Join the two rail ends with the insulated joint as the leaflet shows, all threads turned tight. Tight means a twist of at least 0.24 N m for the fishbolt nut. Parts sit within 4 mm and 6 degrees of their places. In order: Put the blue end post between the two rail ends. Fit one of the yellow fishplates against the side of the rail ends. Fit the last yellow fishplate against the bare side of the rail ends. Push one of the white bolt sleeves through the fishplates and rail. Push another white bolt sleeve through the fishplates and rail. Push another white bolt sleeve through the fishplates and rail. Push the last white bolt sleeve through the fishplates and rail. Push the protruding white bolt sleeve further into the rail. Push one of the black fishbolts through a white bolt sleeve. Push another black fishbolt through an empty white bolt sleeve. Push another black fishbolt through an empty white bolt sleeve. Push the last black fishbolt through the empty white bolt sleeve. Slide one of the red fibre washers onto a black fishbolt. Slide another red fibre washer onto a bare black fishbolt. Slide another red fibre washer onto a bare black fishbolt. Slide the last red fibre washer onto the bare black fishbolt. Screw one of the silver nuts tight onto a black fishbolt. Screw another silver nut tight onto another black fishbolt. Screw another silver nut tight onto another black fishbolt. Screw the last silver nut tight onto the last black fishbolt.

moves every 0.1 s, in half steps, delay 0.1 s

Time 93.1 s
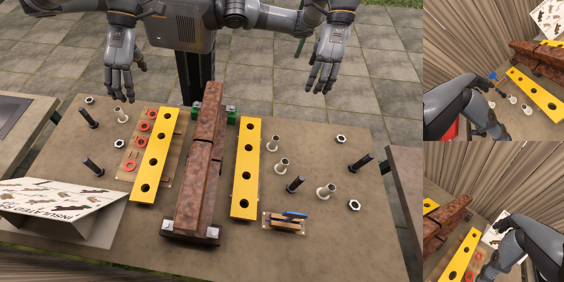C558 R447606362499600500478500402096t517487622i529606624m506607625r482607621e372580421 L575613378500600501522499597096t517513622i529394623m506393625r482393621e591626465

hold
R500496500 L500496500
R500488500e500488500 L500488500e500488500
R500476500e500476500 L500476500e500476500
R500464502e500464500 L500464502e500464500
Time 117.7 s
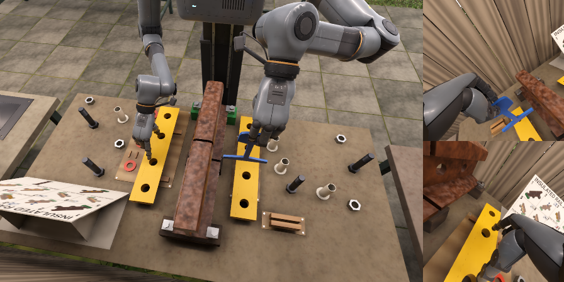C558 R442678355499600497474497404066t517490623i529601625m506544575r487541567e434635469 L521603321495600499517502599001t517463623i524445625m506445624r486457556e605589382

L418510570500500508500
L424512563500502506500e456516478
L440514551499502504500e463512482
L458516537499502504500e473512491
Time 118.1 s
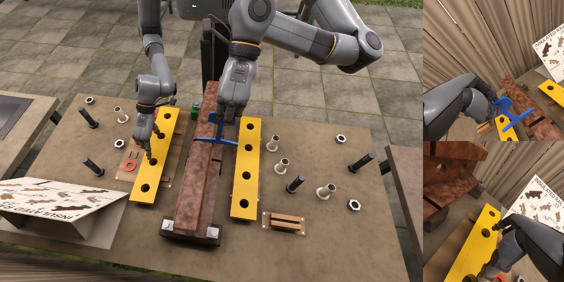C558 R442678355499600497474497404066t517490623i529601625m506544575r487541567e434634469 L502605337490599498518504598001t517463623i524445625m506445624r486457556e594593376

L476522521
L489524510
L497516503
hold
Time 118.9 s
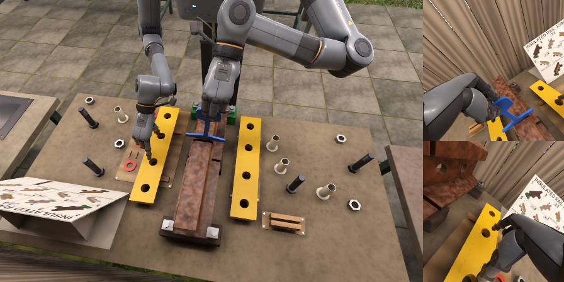C558 R442678355499600497474497404066t517490623i529601625m506544575r487541567e434634469 L497610341489599497518505598001t517463623i524445625m506445624r486457556e592596377

L492512500
L492514500500502502500
L496516499
L500514500
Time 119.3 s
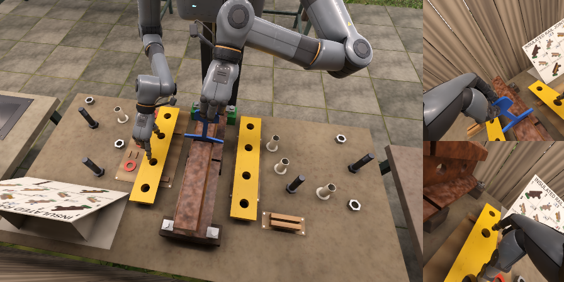C558 R442678355499600497474497404066t517490623i529601625m506544575r487541567e434634469 L496612341487599497519505598001t517463623i524445625m506445624r486457556e592597377

L500510500
L500506500
hold
hold
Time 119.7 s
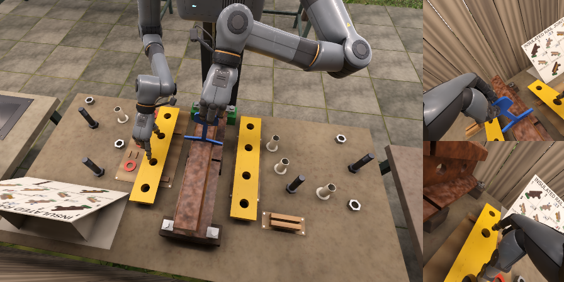C558 R442678355499600497474497404066t517490623i529601625m506544575r487541567e434634469 L496614341487599497519505598001t517463623i524445625m506445624r486457556e592598378

hold
L493508502499500496500
L487520503498500491500
L481534503497500487500
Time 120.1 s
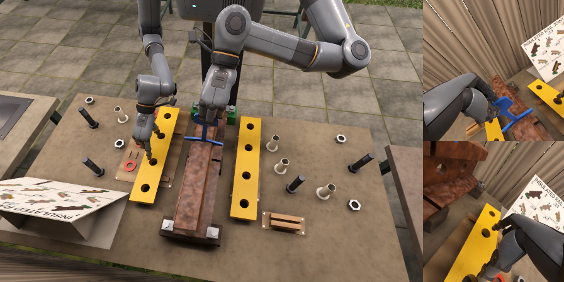C558 R442678356499600497474497404066t517490623i529601625m506544575r487541567e434634469 L495616341490599497520505598001t517463623i524445625m506445624r486457556e590598377

L481546503497500487500
L485556502498500491500
L493564502499500496500e498512508
L500568500
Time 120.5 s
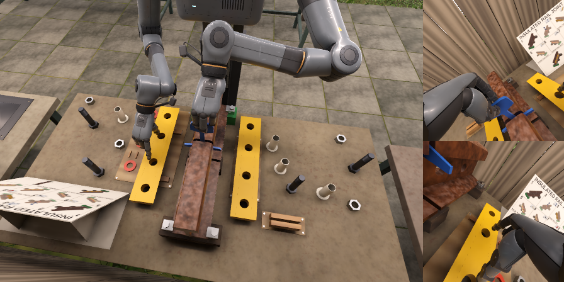C558 R442678355499600497474497404066t517490623i529601625m506544575r487541567e434634469 L492626341497600495520505598001t517463623i524445625m506445624r486457556e587600377

L502566500
L502562500
L500554500
L500540502
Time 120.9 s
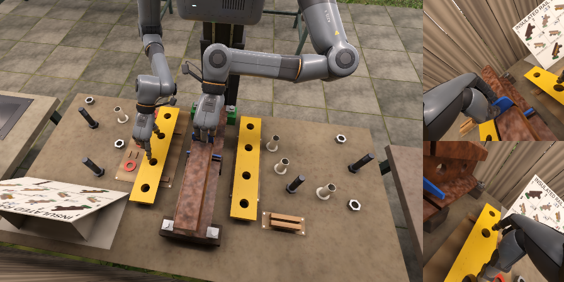C558 R442678355499600497474497404066t517490623i529601625m506544575r487541567e434634469 L492641341498600495520505598001t517463623i524445625m506445624r486457556e588604380

L500524502
L500510500
hold
Lt502486496i499510496
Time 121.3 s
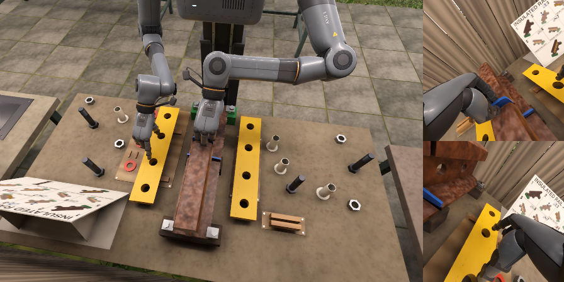C558 R442678356499600497474497404066t517490623i529601625m506544575r487541567e434634469 L492644342497600495520505598001t517462623i524445625m506445624r486457556e588606381

hold
Lt502490497i499507497m500505498
Lt501496499i500502499m500502499
Lt500501500i500499500m500499500
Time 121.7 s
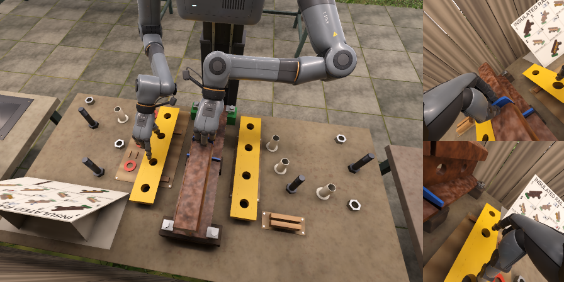C558 R442678356499600497474497404066t517490623i529601625m506544575r487541567e434634469 L492644342497600495520505598001t517463623i524445625m506445624r486457556e588605381

Li500499500
Lt500502500i500499500m500498500
Lt500503500i500498500
Lt500508500i501493500m500493500r500501502
Lt500516500i501488499m500488499r500501505
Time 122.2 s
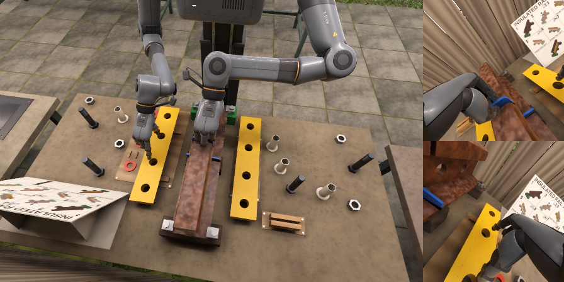C558 R442678356499600497474497404066t517490623i529601625m506544575r487541567e434634469 L492644342497600495520505598004t517463623i524442625m506443625r486457556e588605381

Lt500524500i501484500m500484500r500501505
Lt500525500r500501505
Lt500522499r500501505
Lt499516500m500497500r500501505
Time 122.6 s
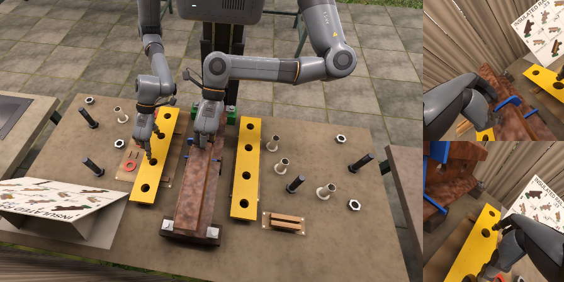C558 R442678355499600497474497404066t517490623i529601625m506544575r487541567e434634469 L492644341497600495520505598036t517480622i526427625m506428625r487458561e588605381

Lt499511500
Lt499506501
Lt499503501
L501498502t499500501
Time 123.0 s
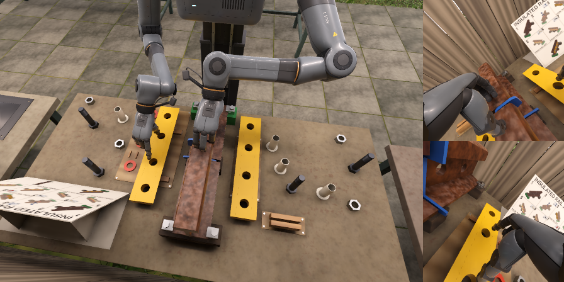C558 R442678356499600497474497404066t517490623i529601625m506544575r487541567e434634469 L492644341497600495520505598050t517491623i526425625m506425625r487459566e588605381

L501488502t499499501
L500470500t500496501e501488490
L500458500t500491500e500482485
L500462500t500491500
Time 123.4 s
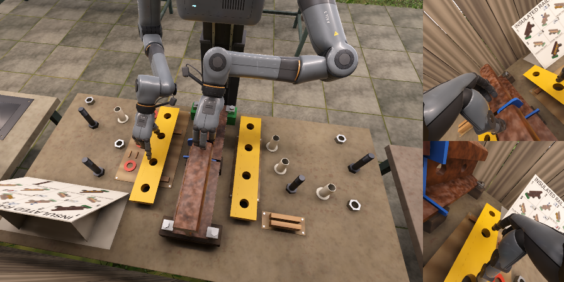C558 R442678355499600497474497404066t517490623i529601625m506544575r487541567e434634469 L492638341497600495520505598047t517489624i526425625m506425625r487459566e588603380

L500474502t500493500
L500486500
hold
hold
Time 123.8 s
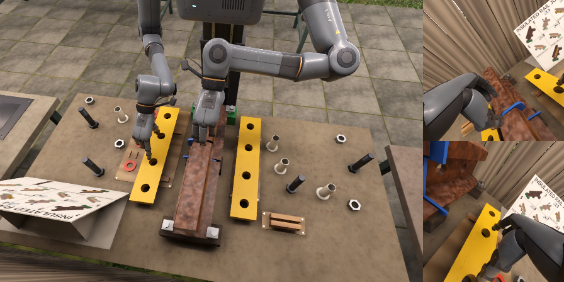C558 R442678355499600497474497404066t517490623i529601625m506544575r487541567e434634469 L492635342497600495520505598040t517482624i526425625m506425625r487459566e588602379

hold
Lt500501500i500498500m500501500
Lt500507501i501491502m500509497
Lt500518501i502480501m500522480
Lt500525500i502477500m500529462
Lt500524497i502479497m500521456
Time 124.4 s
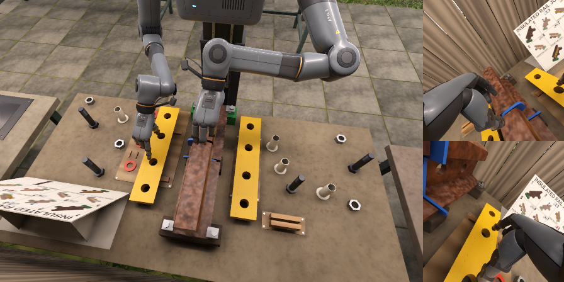C558 R442678355499600497474497404066t517490623i529601625m506544575r487541567e434634469 L492635342497600495520505598050t517492625i527411627m506441613r487459566e588602379

Lt500516497m500509471
Lm500502487
Lm500501496
hold
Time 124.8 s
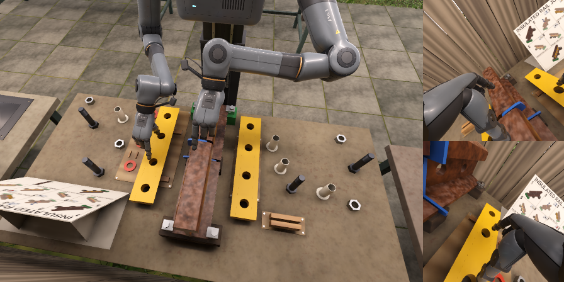C558 R442678355499600497474497404066t517490623i529601625m506544575r487541567e434634469 L492635342497600495520505598069t516512622i529397625m506456577r487459566e588602379

L506502500t501499500i500501500
L516506500t501495502i500505502m500500498
L535512499500498500500t500498501i500499500m500500499
L556520498500496498500
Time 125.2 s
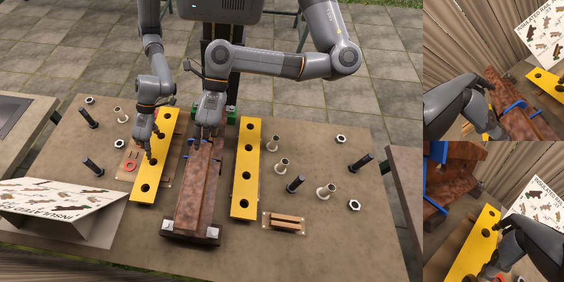C558 R442678355499600497474497404066t517490623i529601625m506544575r487541567e434634469 L494636341497600495520505598065t517510623i528401626m506456574r487459566e589602379

L578528495500494498500m500500501
L590536496502494500500e577482546
L592544497502494500500e575478552
L590550496500492500500e567480554
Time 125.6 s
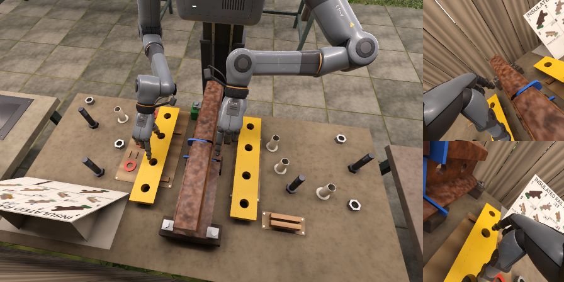C558 R442678355499600497474497404066t517490623i529601625m506544575r487541567e434635469 L511642341498600496516504599067t517510623i529397625m506456575r487459566e602601387

L581560498500492498500e555484553
L572570500500492498500e541490548
L564580502500492498500
L552588505502490499500
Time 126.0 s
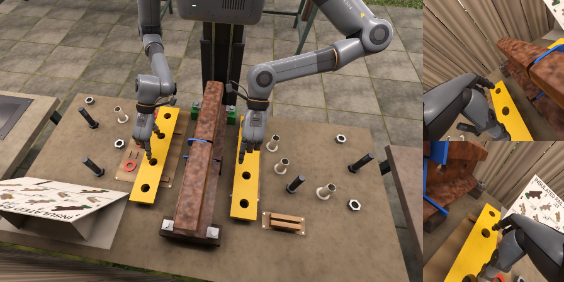C558 R442678355499600497474497404066t517490623i529601625m506544575r487541567e434634469 L528656340499600496510504599067t517510623i529397625m506456575r487459566e614597398

L540588506502490500500
L527582507500492500500
L517566506500494500500e495520513
L509544504
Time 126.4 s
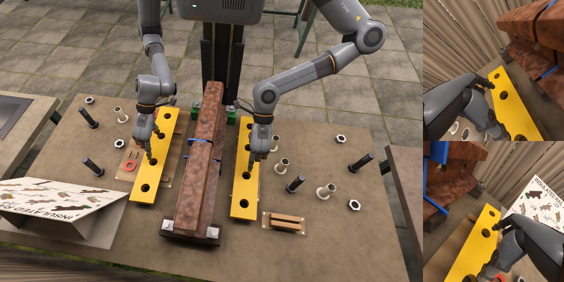C558 R442678356499600497474497404066t517490623i529601625m506544575r487541567e434634469 L536675342499600498503503600067t517510623i529397625m506456575r487459566e616602406

L503524503500498500500
hold
hold
hold
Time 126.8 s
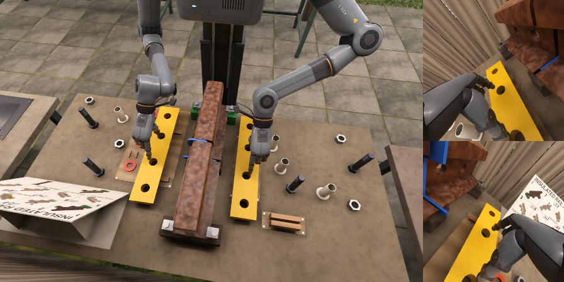C558 R442678355499600497474497404066t517490623i529601625m506544575r487541567e434634469 L536679342499600497502503600067t517510623i529397625m506456575r487459566e615603406

L496512499500500498500
L494526499
L492536500499502498500
L494538500
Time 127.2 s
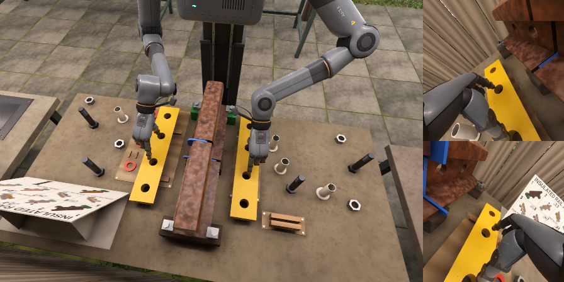C558 R442678355499600497474497404066t517490623i529601625m506544575r487541567e434634469 L536682342500600498502502600067t517510623i529397625m506456575r487459566e614605406

L496532501
L500524500
L500514500
hold
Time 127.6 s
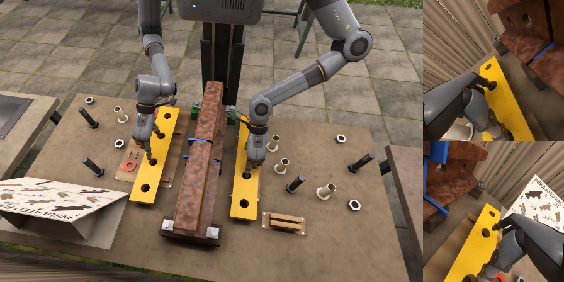C558 R442678355499600497474497404066t517490623i529601625m506544575r487541567e434634469 L535689342501600497503503600067t517510623i529397625m506456575r487459566e611609407

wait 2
Lt500492501i499506500
hold
Lt500496501i499505500
Lt500500501i500505500
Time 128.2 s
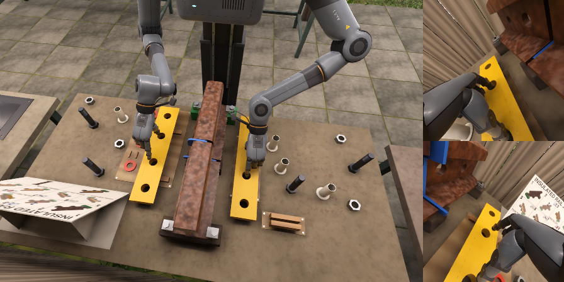C558 R442678356499600497474497404066t517490623i529601625m506544575r487541567e434634469 L535689342501600497503503600061t517506623i528403625m506456575r487459566e611609407

L500500498i499506500
hold
Lt501491502i500505501m500500499
Lt501477503i499517501m500500497r500500498
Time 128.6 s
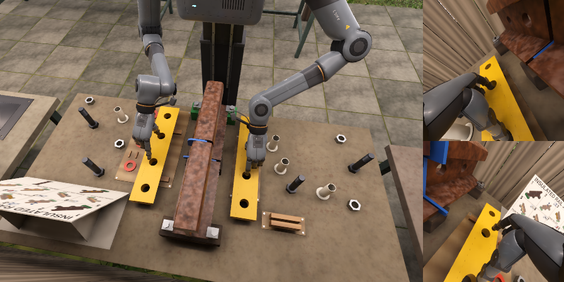C558 R442678355499600497474497404066t517490623i529601625m506544575r487541567e434634469 L535689342501600497503503600061t517509623i528406625m506456575r487459566e611609407

Lt501465503i498530499r500500497
Lt501463501i497534497m500500497
Li497535497m500500497r500500497
Lm500500497r500500497
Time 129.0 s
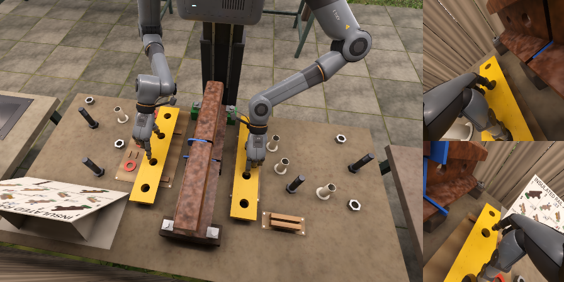C558 R442678356499600497474497404066t517490623i529601625m506544575r487541567e434634469 L535689343501600497503503600056t516504624i528407625m506456572r487459564e611609407

Lm500500497
Lm500500497r500500497
hold
Lt504466501m500500498r500500506
Lr500500506
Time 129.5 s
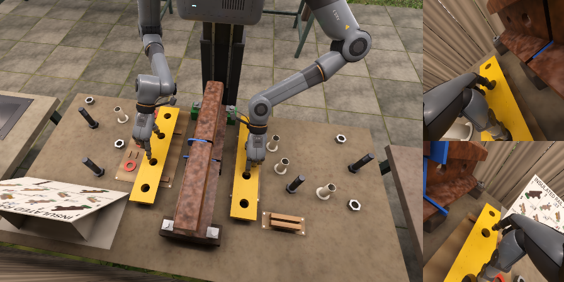C558 R442678356499600497474497404066t517490623i529601625m506544575r487541567e434634469 L535689343501600497503503600056t516504624i528407625m506456568r487459560e611609407

Lr500500507
Lr500499507
Lr500499507
Lr500498507
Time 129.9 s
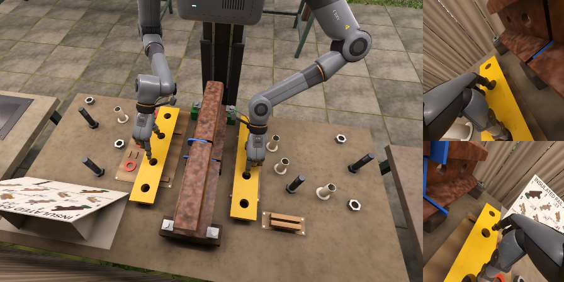C558 R442678356499600497474497404066t517490623i529601625m506544575r487541567e434634469 L535689343501600497503503600056t516504624i528407625m506456567r487459569e611609407

Lr500498507
Lt503466501r500497507
Lr500497507
hold
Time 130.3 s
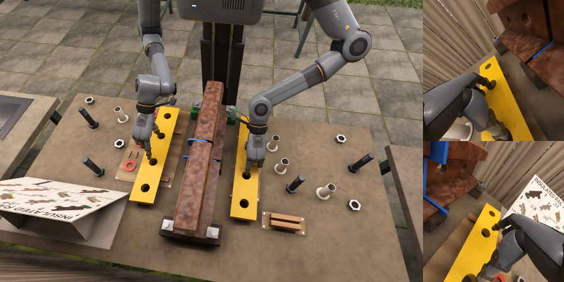C558 R442678356499600497474497404066t517490623i529601625m506544575r487541567e434634469 L535689343501600497503503600056t516504624i528407625m506456567r487457577e611609407

hold
Lr500505500
Lr500496506
Lr500495507
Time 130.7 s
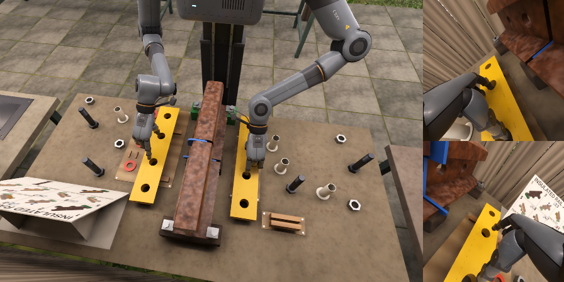C558 R442678356499600497474497404066t517490623i529601625m506544575r487541567e434634469 L535689343501600497503503600056t516504624i528407625m506456567r487457581e611609407

Lr500495507
Lr500497506
hold
Lr500499504
